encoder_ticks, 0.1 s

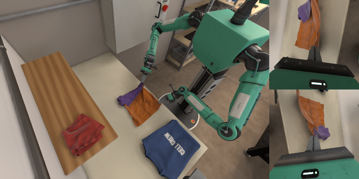R joints 25 55 -61 116 34 -32 -50, 515 -170 908, 53 54 -65, 68 18 71, 3. L joints 37 34 -94 117 -15 -72 16, 452 56 860, 74 -19 -65, -68 -18 -71, 2. Torso joints 780. Base. Camera 905 441 1776, -27 -52 -81, -92 40 5
2337,2677,1349,3364,2431,1689,1475,3,2464,2440,984,3374,1875,1230,2228,2,780,0,0,2048

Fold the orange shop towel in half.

2334,2678,1350,3365,2428,1690,1476,1,2458,2438,980,3372,1862,1225,2230,0,780,0,0,2048
